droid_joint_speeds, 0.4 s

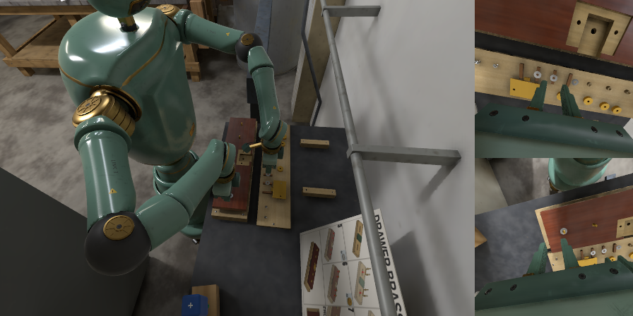R joints 110 61 -125 136 100 -82 98, 336 -253 147, 1 0 -100, -1 100 0, 28. L joints 95 -12 -120 64 122 -74 95, 463 -91 78, 0 0 -100, 0 100 0, 28. Torso joints 324. Base. Camera 451 -567 811, -13 56 -82, 99 14 -6

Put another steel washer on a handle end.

[0.00, 0.00, 0.00, 0.00, 0.00, 0.00, 0.00, 0.75, -0.24, -0.02, 0.05, -0.18, -0.19, 0.00, -0.05, 0.75, 0.000, 0.000, 0.000, 0.000]
